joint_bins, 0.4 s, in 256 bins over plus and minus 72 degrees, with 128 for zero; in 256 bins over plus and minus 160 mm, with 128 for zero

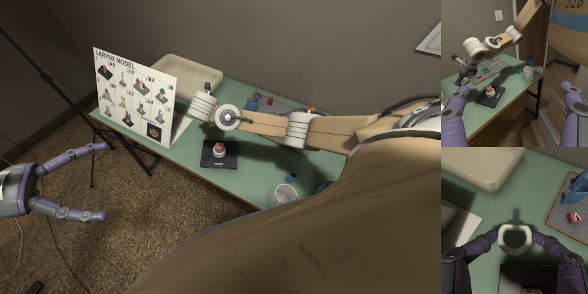R joints 35 21 -54 91 14 -92 159, 516 -265 141, 52 -36 -77, -58 -82 -1, 46, tips 0 -31 146, 0 32 146. L joints 48 46 -42 106 -65 36 132, 314 91 342, -24 -93 -28, -96 26 -4, 126, tips 0 75 146, 0 -74 147. Torso joints 611. Base. Camera 76 -36 667, 45 -29 -84, -53 -85 0

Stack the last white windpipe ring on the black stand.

128 129 127 130 128 127 129 63 128 128 128 128 128 128 127 129 129 130 129 128 129 255 128 128 128 128 128 128 128 115 131 128
